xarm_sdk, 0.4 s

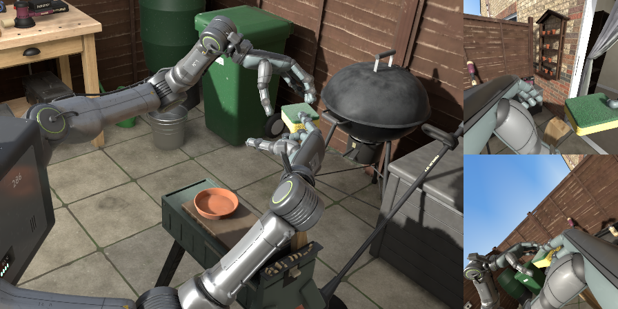R 654 236 1375, -58 80 -14, 78 59 20, 77, tips 18 -13 147, 26 123 149, 7 40 112, -16 127 144, -33 123 122. L 678 414 1356, 42 -50 -76, -89 -41 -22, 95, tips 18 1 148, 25 -112 149, 5 -112 149, -15 -113 145, -33 -112 128. Camera 632 -733 1920, -7 84 -54, 99 11 5
right.set_servo_cartesian([654.1, 235.7, 1374.7, 125.4, -76.0, -178.9])
right.set_gripper_position(571)
right.move_thumb(18.0, -12.8, 146.9)
right.move_index(25.6, 123.4, 148.7)
right.move_middle(6.8, 40.1, 111.7)
right.move_ring(-16.1, 126.6, 144.2)
right.move_little(-33.4, 123.0, 122.4)
left.set_servo_cartesian([677.6, 414.2, 1356.2, -163.7, -37.8, -75.6])
left.set_gripper_position(707)
left.move_thumb(18.1, 1.0, 148.0)
left.move_index(25.4, -111.6, 149.5)
left.move_middle(4.5, -112.0, 149.4)
left.move_ring(-15.2, -112.7, 145.1)
left.move_little(-32.6, -112.1, 127.7)

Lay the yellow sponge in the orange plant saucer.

right.set_servo_cartesian([654.5, 235.1, 1374.6, 125.4, -76.0, -178.9])
right.set_gripper_position(572)
right.move_thumb(17.7, -12.6, 147.0)
right.move_index(25.0, 123.9, 148.8)
right.move_middle(7.0, 40.6, 112.0)
right.move_ring(-14.7, 125.7, 144.4)
left.set_servo_cartesian([673.9, 396.2, 1392.6, -162.6, -32.3, -80.6])
left.move_thumb(18.3, 0.9, 148.1)
left.move_index(25.4, -111.8, 149.4)
left.move_middle(4.6, -112.3, 149.4)
left.move_ring(-15.1, -113.0, 145.1)
left.move_little(-32.6, -113.3, 127.1)
